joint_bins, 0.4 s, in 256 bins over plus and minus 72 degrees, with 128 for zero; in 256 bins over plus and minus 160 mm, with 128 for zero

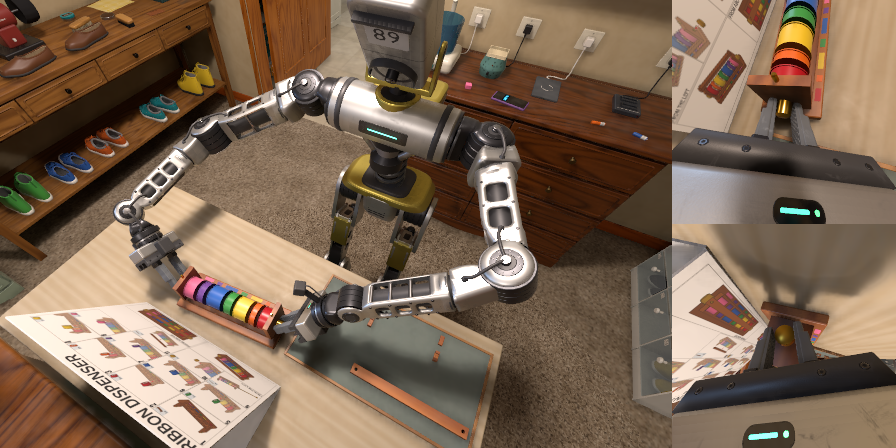R joints 56 53 -60 51 -55 72 55, 549 -340 47, 26 73 -63, -89 -8 -46, 27. L joints 88 24 -116 89 -102 13 -19, 521 -43 52, 34 -68 -65, -91 -8 -40, 21. Torso joints 446. Base. Camera 688 178 799, -53 -27 -81, -47 88 1

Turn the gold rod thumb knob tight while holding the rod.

136 121 123 116 124 140 136 42 107 136 151 137 70 142 150 28 128 128 128 128
